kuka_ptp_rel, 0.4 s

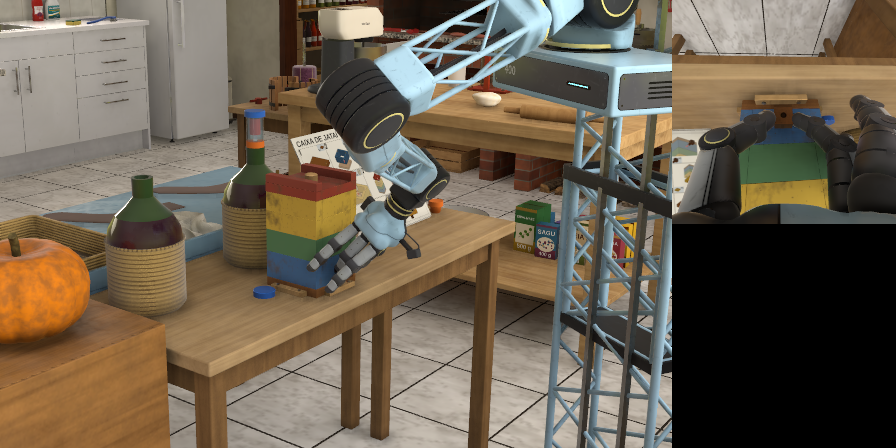R joints -12 106 -40 130 -2 -68 0, 348 -369 62, 36 -48 -80, 86 51 8, 19, tips 0 -23 175, 30 94 176, 0 19 177, -30 95 177. Torso joints 779. Base. Camera 1169 1483 752, -38 -88 -28, -92 39 1

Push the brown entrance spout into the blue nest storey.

PTP_REL {A1 0.70, A2 -0.14, A3 -0.89, A4 -0.78, A5 -0.99, A6 0.44, A7 0.19}
GRIP(4.2)
